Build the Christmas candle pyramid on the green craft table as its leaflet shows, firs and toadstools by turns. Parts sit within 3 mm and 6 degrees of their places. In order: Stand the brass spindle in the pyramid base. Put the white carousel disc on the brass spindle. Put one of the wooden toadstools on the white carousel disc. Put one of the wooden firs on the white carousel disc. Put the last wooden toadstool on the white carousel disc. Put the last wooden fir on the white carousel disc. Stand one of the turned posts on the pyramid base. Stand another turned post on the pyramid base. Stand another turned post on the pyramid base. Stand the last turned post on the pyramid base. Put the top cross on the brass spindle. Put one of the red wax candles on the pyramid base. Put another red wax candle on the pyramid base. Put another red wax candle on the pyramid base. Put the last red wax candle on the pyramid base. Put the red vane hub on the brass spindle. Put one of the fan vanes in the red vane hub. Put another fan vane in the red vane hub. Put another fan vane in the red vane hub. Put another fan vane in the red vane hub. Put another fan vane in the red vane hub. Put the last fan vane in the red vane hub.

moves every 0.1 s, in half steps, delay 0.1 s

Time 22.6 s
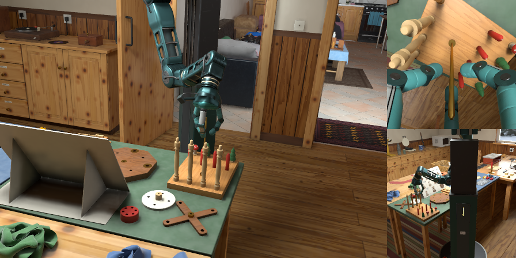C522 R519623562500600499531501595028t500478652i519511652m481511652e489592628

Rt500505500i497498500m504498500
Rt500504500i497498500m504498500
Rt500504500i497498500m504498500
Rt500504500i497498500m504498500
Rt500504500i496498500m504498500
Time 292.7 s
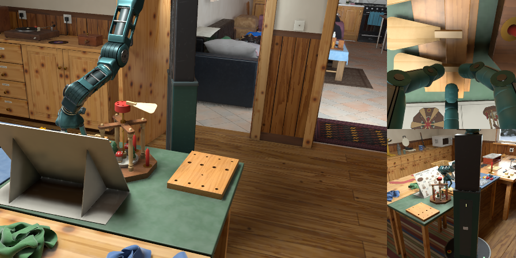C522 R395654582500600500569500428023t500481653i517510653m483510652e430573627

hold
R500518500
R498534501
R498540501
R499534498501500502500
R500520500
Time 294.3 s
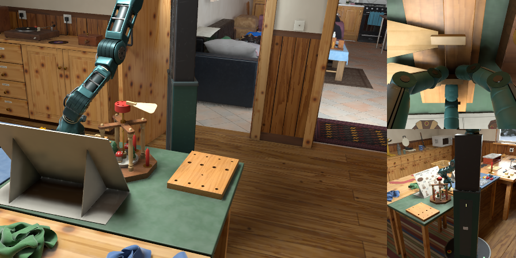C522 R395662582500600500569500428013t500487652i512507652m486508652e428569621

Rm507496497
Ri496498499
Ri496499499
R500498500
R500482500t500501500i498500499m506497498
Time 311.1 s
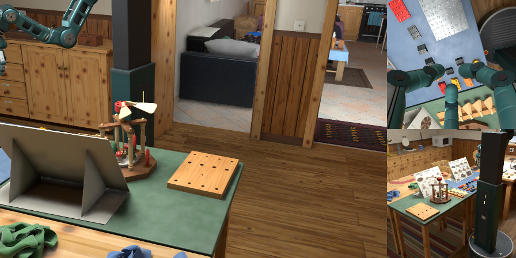C522 R305601646500600500590500543023t500481653i517510653m482510653e361572698

B500500580
R500500500 B500500583
B500500585
B500500586
B500500585
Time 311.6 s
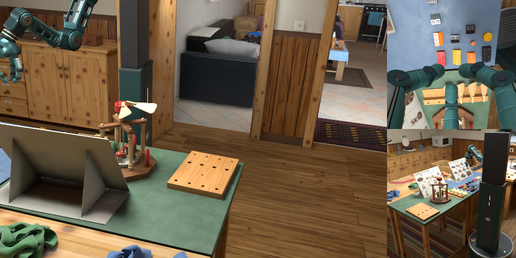C522 R333601619500600500574500567023t500481653i517510653m482510653e372572684

B500500583
B500500580
B500500577
B499500571
B499500565
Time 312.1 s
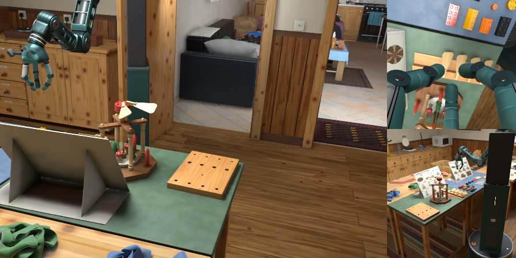C522 R368601602500600500551500586023t500481653i517510653m482510653e385572676

B500500559
B500500552
B500500543
R496500501 B500500534
B500500525
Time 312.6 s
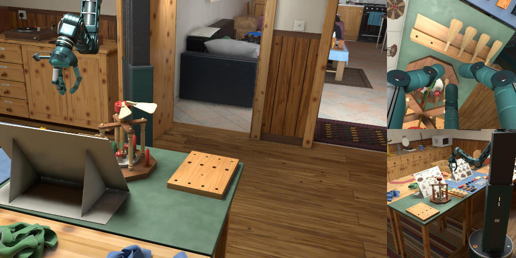C522 R392601596500600500534500594023t500481653i517510653m482510653e394572672

B500500516
R498500501
hold
hold
R500504500 B500500500
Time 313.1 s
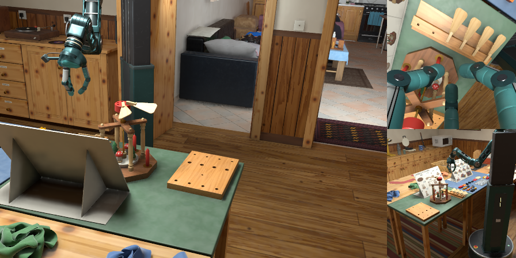C522 R397601596500600500530500595023t500481653i517510653m482510653e396572672

R500518500e500518500
R500534500e500536500
R500548500e500546500
R500550500e501546502
R500550500e501546502
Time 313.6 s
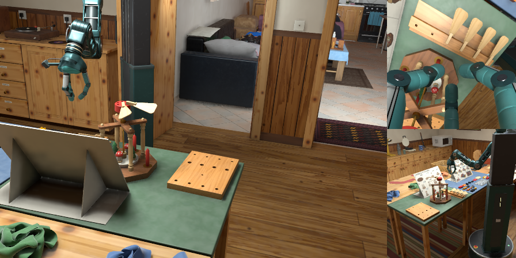C522 R397609596500600500530500595023t500481653i517510653m482510653e396581672

R500540500e500544500
R500524500e500534496
hold
hold
hold
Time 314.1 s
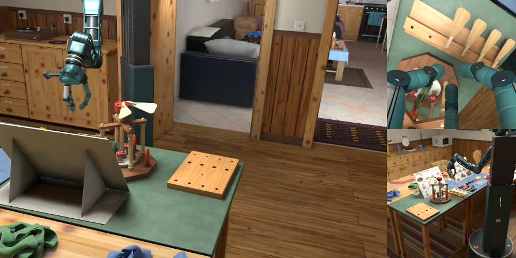C522 R397616596500600500530500595023t500481653i517510653m482510653e396587672

hold
hold
R502520499
R504542499
R504566500500498500500
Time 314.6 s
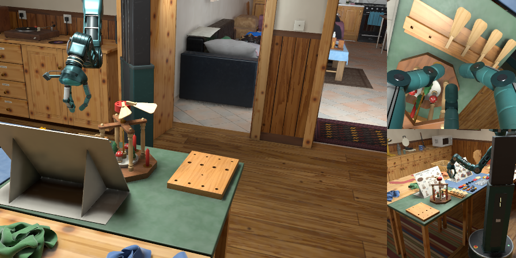C522 R397621596500600500530500595023t500481653i517510653m482510653e396588673

R504582499
R506594500500498500500
R506596498
R506592498498498501500
R504584499
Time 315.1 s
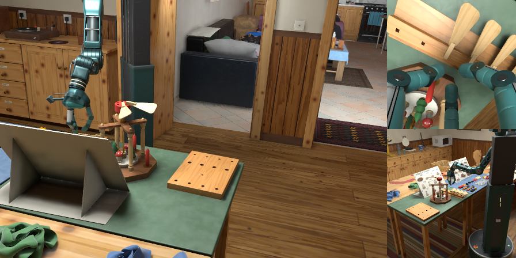C522 R399644595500600501529499596023t500481653i517510653m482510653e396590677

R503564501
R501544502
R500522500
hold
hold
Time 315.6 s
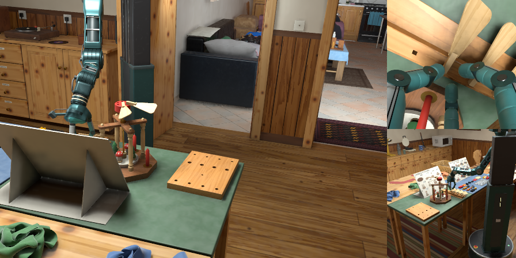C522 R399654595500600500528500596023t500481653i517510653m482510653e396591678

hold
R500518500
R500534500
R500540500500498500500
R499532498
R500520500
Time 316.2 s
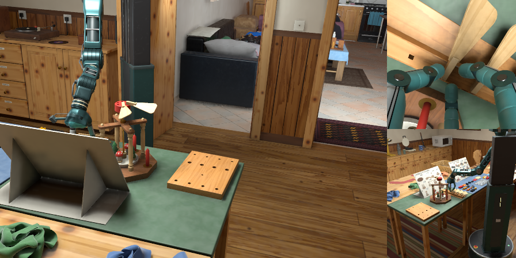C522 R399660595500600500528500596023t500481653i517510653m482510653e396590676

hold
Rt500499500
hold
hold
hold
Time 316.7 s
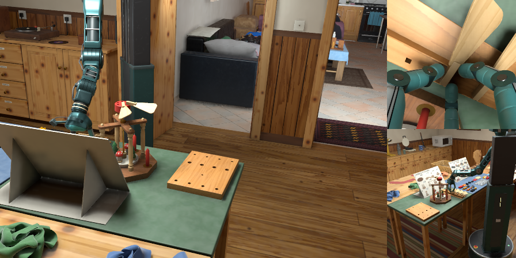C522 R399662595500600500528500596023t500480652i517510653m483510652e396590676

Rt500505500i495497500m504498500
hold
Rt500499500i495497500m504498500
Rt500498500i495497500m504497500
Rt500503499i497498498m502499499
Rt500507498i494497496m505497497
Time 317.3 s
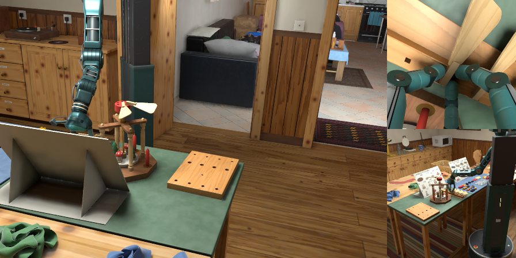C522 R399662595500600500527500596014t500482653i512507653m488507652e396590676

Rt500508497i493496495m505497496
Rt500505498i496498498m503498498
hold
Rt500505498
hold
hold
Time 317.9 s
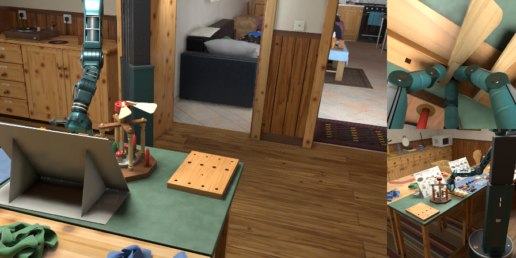C522 R399662595500600500528500596011t500483652i510506651m489506651e396590676

R500480500t500506498
R500462500
R504456505502504499500
R511462511502510499500
R529470526500524500500t500507497
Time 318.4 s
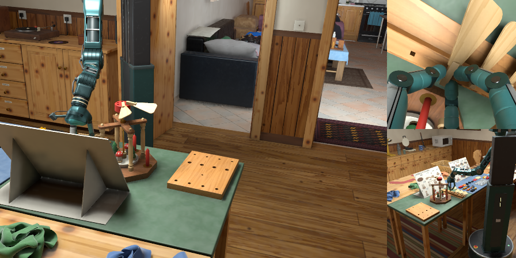C522 R400654596500600500531500595011t500483653i510506652m489506651e396591678

R545480541500540500500
R558490553500556500500i496498498m503498499
R564496557501566502500
R563502555503568501500
R559504550503570501500
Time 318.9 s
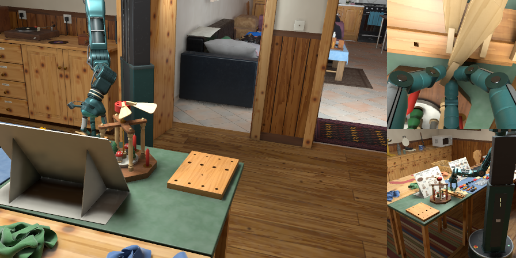C522 R414651609500600500572500570011t500483653i510506652m489506651e404593683

R555508544503570501500
R551510541503570501500
R547512536502570499500
R544514533500568500500
R541514530501568502500
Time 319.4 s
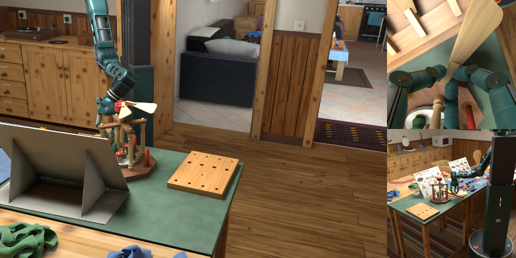C522 R427654620500600500599500514011t500483653i510506651m489506651e413588679

R540514526503570501500t500508496
R538514522502570499500
R535514519500570500500
R532512516500568500500
R529510515500568500500
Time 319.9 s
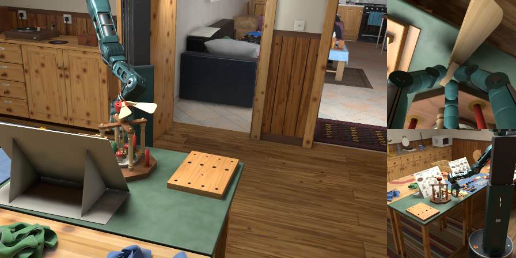C522 R437658625499600500588501453011t500484652i510506651m489506651e420580670

R529508515500570500500
R528506513500570500500
R527502509500570500500
R526500505500570500500
R525496504500570500500
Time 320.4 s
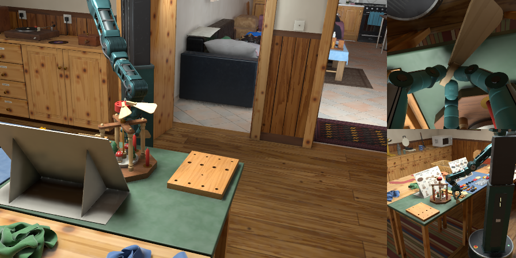C522 R445659628498600501544501410011t500484652i510506651m489506651e423573663

R525490504500570500500
R525484504500568500500
R522478502500568500500
R523468498500570500500
R522458496500570500500
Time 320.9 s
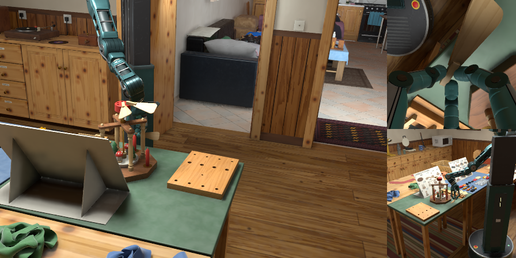C522 R451654629498600501482501402011t500484652i510506651m489506651e419577666

R521446494500568500500
R520436490498568501500
R520420484498570501500
R518408480500570500500
R514400475501568502500
